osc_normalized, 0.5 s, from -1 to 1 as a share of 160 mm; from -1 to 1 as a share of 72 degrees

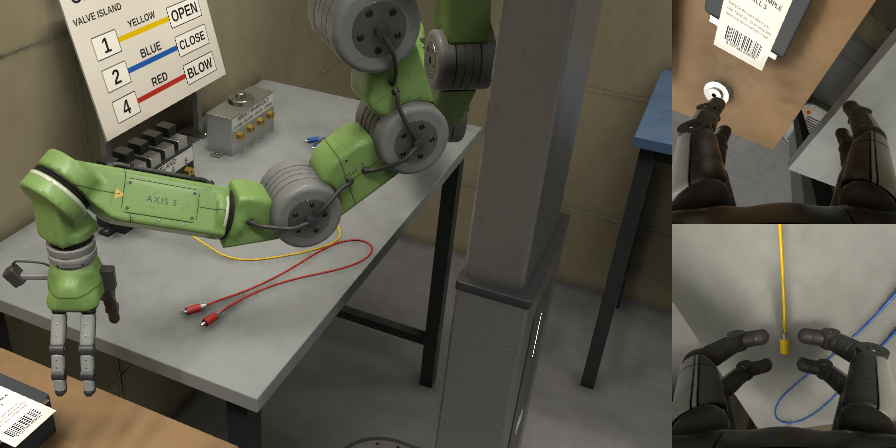R 279 -482 42, 0 1 -100, 97 -23 0, 28, tips 18 -22 131, 18 22 131, -18 22 131, -18 -22 131. L 350 464 106, 0 0 -100, 45 -89 0, 126, tips 18 74 147, 18 -74 147, -18 -74 147, -18 74 147. Base. Camera -302 1094 836, 35 -78 -52, -90 -43 3

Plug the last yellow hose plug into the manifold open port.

[-0.004, -0.015, -0.035, -0.001, 0.000, -0.005, 0.56, 0.000, 0.000, 0.000, 0.000, 0.000, 0.000, 0.000, 0.000, 0.000, 0.000, 0.000, 0.000, 0.000, 0.002, -0.001, 0.000, 0.000, 0.000, -1.00, 0.000, 0.000, 0.000, 0.000, 0.000, 0.000, 0.000, 0.000, 0.000, 0.000, 0.000, 0.000, 0.000, 0.000, 0.000]
